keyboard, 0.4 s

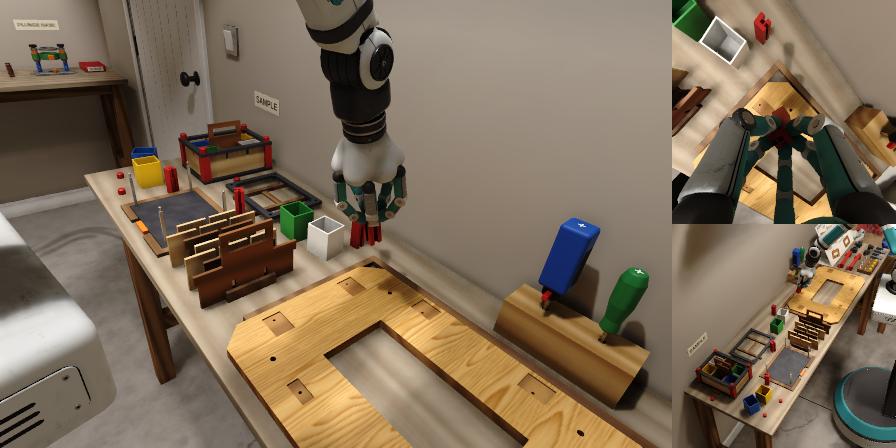R 81 305 562, 20 95 22, 54 8 -84, 15, tips 0 -20 146, 14 -3 144, 7 11 144, -6 11 144, -16 -5 146. Base. Camera 484, 3 51 86, 100 -7 0

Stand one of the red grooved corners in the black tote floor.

> a89 r6 w81 k2 q3 j2 z3 index 0 -1 1 middle 1 0 1 ring -1 0 0 little 0 1 0
